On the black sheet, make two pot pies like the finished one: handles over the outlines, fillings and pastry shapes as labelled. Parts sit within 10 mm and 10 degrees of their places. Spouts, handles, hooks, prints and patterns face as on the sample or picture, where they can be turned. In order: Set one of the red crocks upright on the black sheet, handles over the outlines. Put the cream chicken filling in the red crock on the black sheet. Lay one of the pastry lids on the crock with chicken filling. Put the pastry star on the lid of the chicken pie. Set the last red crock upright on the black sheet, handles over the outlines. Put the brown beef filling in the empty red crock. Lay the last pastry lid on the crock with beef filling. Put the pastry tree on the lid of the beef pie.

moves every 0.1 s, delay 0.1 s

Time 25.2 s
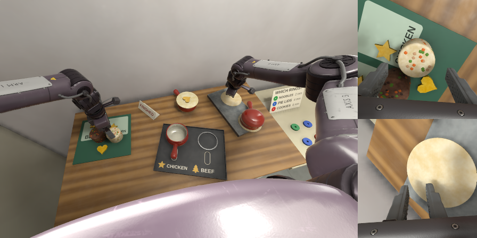C556 R581655404529584545454554429025e589557314 L416651336499600500549500413086e390543278

L499518499500501500500
L499519498
L499517499
L500512498
L500508498
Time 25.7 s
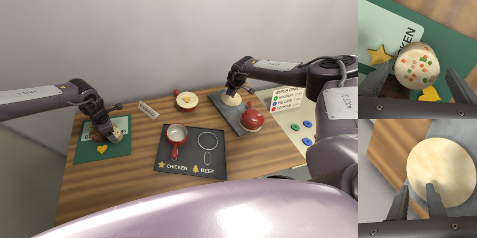C556 R581655404529584545454554429025e589557314 L416661336499600499549500413086e392548279

hold
hold
L500499499500500500477
hold
hold
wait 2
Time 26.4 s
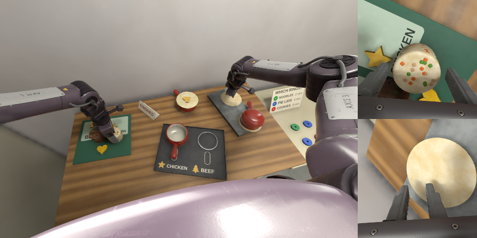C556 R581655404529584545454554429025e589557314 L416662336499600499549500413079e392549280

hold
hold
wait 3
L499493499
L500485499500499500500
L506478500500497500500
